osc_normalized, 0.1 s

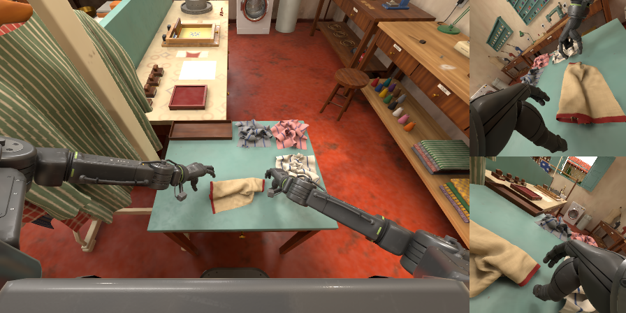R 466 -137 839, 8 23 -97, 99 4 10, 40, tips 13 13 104, 20 66 105, 5 66 106, -8 35 55, -18 34 49. L 454 117 872, 4 -12 -99, -68 72 -11, 70, tips 12 2 105, 20 -81 105, 5 -81 105, -8 -33 55, -18 -33 50. Base. Head 0 54. Camera 126 0 1499, 58 0 -81, 0 -100 0

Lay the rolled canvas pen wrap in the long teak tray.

[0.006, 0.003, 0.008, 0.013, 0.002, -0.011, -0.09, 0.000, -0.021, 0.000, 0.000, 0.018, 0.000, -0.001, 0.022, -0.006, 0.000, 0.000, 0.000, 0.000, 0.000, 0.000, -0.001, -0.028, 0.001, -0.004, 0.004, 0.096, -0.83, -0.001, 0.021, 0.000, 0.000, -0.018, 0.000, 0.000, -0.021, 0.000, 0.000, 0.000, 0.000, 0.000, 0.000, 0.000, 0.000, 0.000, 0.000, 0.000, 0.000]
